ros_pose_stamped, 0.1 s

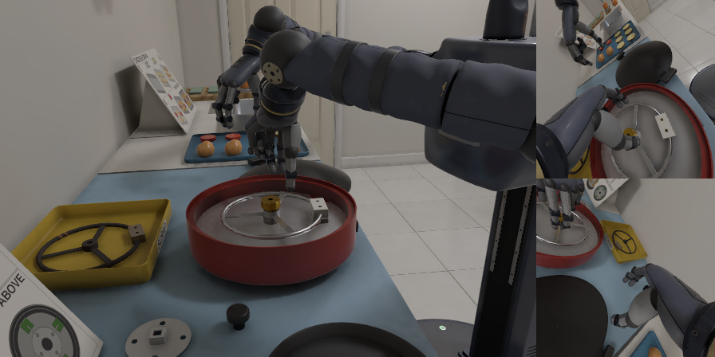R 524 -216 163, 0 0 -100, 91 41 0, 68, tips 15 5 125, 23 88 126, 6 89 125, -10 40 66, -21 39 60. L 523 54 124, 0 1 -100, 7 100 1, 69, tips 15 -5 124, 24 -89 126, 6 -88 126, -10 -40 66, -21 -39 59. Base. Camera 735 685 376, -26 -89 -36, -95 30 -4
right_pose: {position: {x: 0.5235, y: -0.2164, z: 0.1628}, orientation: {x: -0.543, y: -0.840, z: -0.001, w: 0.000}}
right_gripper: {position: 0.0681}
right_thumb: {thumb_x: 0.0151, thumb_y: 0.0053, thumb_z: 0.1247}
right_index: {index_x: 0.0235, index_y: 0.0883, index_z: 0.1256}
right_middle: {middle_x: 0.0060, middle_y: 0.0886, middle_z: 0.1252}
right_ring: {ring_x: -0.0100, ring_y: 0.0403, ring_z: 0.0661}
right_little: {little_x: -0.0215, little_y: 0.0393, little_z: 0.0599}
left_pose: {position: {x: 0.5228, y: 0.0540, z: 0.1244}, orientation: {x: -0.035, y: -0.999, z: -0.006, w: 0.002}}
left_gripper: {position: 0.0688}
left_thumb: {thumb_x: 0.0149, thumb_y: -0.0048, thumb_z: 0.1243}
left_index: {index_x: 0.0238, index_y: -0.0886, index_z: 0.1258}
left_middle: {middle_x: 0.0060, middle_y: -0.0885, middle_z: 0.1256}
left_ring: {ring_x: -0.0099, ring_y: -0.0401, ring_z: 0.0661}
left_little: {little_x: -0.0210, little_y: -0.0387, little_z: 0.0593}
base: {forward: 0.0000, left: 0.0000, turn_left: 0.000}

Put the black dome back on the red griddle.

right_pose: {position: {x: 0.5223, y: -0.2181, z: 0.1626}, orientation: {x: -0.543, y: -0.840, z: -0.001, w: 0.000}}
right_gripper: {position: 0.0685}
right_thumb: {thumb_x: 0.0154, thumb_y: 0.0056, thumb_z: 0.1249}
right_index: {index_x: 0.0234, index_y: 0.0885, index_z: 0.1256}
right_middle: {middle_x: 0.0059, middle_y: 0.0886, middle_z: 0.1260}
right_ring: {ring_x: -0.0100, ring_y: 0.0403, ring_z: 0.0656}
right_little: {little_x: -0.0212, little_y: 0.0393, little_z: 0.0599}
left_pose: {position: {x: 0.4867, y: 0.0320, z: 0.1262}, orientation: {x: 0.126, y: -0.992, z: -0.005, w: -0.001}}
left_gripper: {position: 0.0690}
left_thumb: {thumb_x: 0.0156, thumb_y: -0.0046, thumb_z: 0.1247}
left_index: {index_x: 0.0237, index_y: -0.0885, index_z: 0.1260}
left_middle: {middle_x: 0.0059, middle_y: -0.0893, middle_z: 0.1252}
left_ring: {ring_x: -0.0099, ring_y: -0.0401, ring_z: 0.0664}
left_little: {little_x: -0.0207, little_y: -0.0387, little_z: 0.0593}
